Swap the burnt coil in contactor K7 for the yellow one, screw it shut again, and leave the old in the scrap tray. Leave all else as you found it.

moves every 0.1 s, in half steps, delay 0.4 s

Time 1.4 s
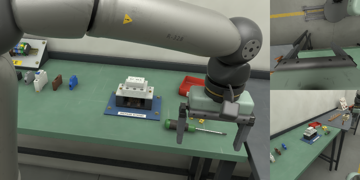C533 R543591343500600500401500513110e458517316

hold
R499496510500506500500
R498492526500514500460
R494500557500534500460
R490514591500560500476
R489528612500582500500
R488538617500598500500
R488544617500606500500
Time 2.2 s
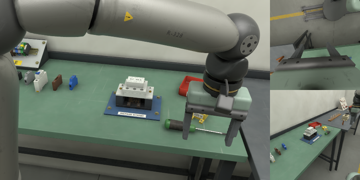C533 R542591350500600500404500526070e459517317

R488550617500608500500
R489554609501600499500
R489556601501588499500
R491552581500568500500
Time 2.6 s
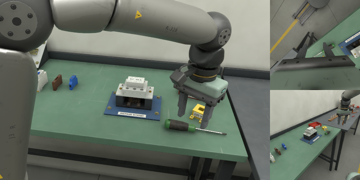C533 R539598375500600499443500582056e465520328

R495544553500542500500
R498528526503520500500
R499512510503508500500
hold
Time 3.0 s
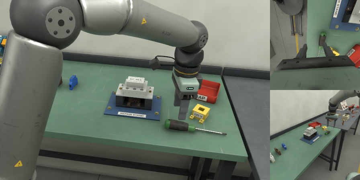C533 R537610397500600499505501600056e470526342

hold
hold
R503520506
R505540513500502500500
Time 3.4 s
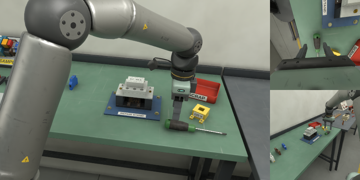C533 R536614400500600500515500599056e471527345

R505554513
R502556507500502500500
R500554503
R500548500
R500530500
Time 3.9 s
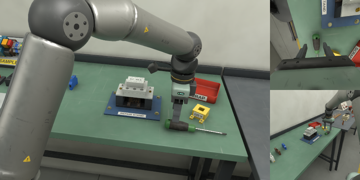C533 R537620402500600500516500599056e473529348

R500512500
R500502500
hold
R500500500500500500460
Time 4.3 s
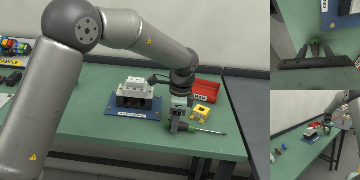C533 R537631402500600500516500599056e475532351

R500500500500500500460
R500500500500500500460
R500500500500500500490
R500500500500500500490
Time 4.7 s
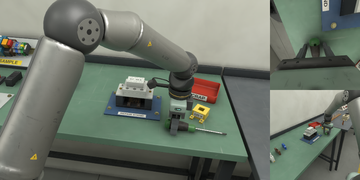C533 R537632402500600500516500599056e475532351

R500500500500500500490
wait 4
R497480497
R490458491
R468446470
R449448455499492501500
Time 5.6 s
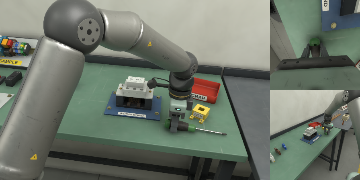C533 R537632402500600500516500599033e475532351

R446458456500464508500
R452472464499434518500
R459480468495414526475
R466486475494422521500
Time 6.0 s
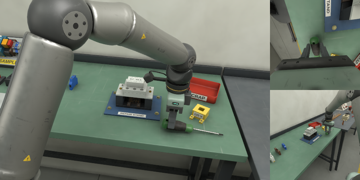C533 R531621397500600500514500599034e468526343

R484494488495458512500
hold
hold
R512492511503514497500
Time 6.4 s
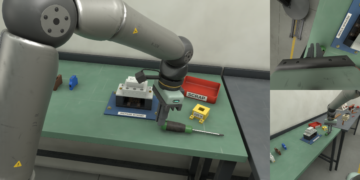C533 R522616389486599494460500592000e468523337

R527484524505532491540
R543490539504560484540
R554502547502578480540
R548514542502566483517
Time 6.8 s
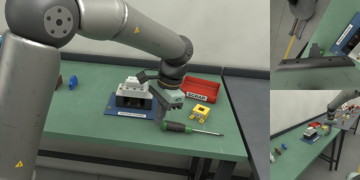C533 R522615390486599493459500591000e468524338

R534518528501544487500
R518512513500522492500
R506506505
hold
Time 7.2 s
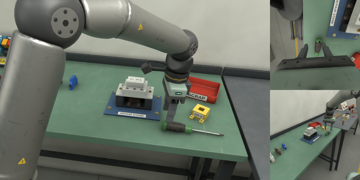C533 R532615399497600500506500600056e470526343

hold
hold
R500516497
R501534496
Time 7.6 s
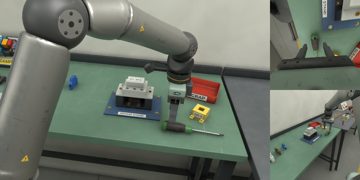C533 R535617401500600500516500599056e470527346

R500542497501500501500
R500544500
R500544500
R500540500
R500526500
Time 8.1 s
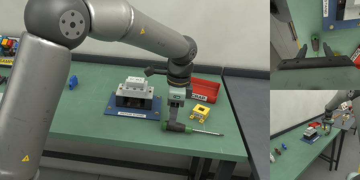C533 R535622400500600500515500599056e471528347

R500512500
hold
R500500500
R500500500500500500460
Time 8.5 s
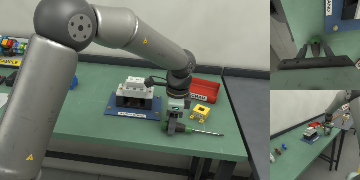C533 R535631400500600500515500599056e473530349

R500500500500500500460
R500500500500500500460
R500500500500500500490
R500500500500500500490
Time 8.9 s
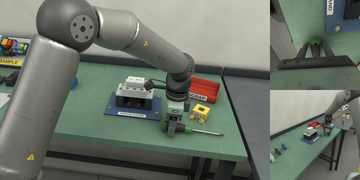C533 R535632400500600500515500599056e473530349

R500500500500500500490
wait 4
R496480499
R490458493500498500500
R472444480500496500500
R456446468500488503500
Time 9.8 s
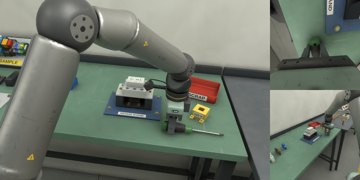C533 R535632400500600500515500599032e473530349

R453456468499462510500
R459470473498434517500
R465480476495414523500
R466482475491408524500
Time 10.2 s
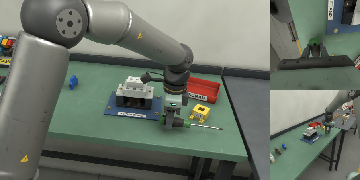C533 R529621396499600501511499599032e467525342

R468482476487406523500
R471482476484404520500
R472482474479406516500
R472480477478412512500
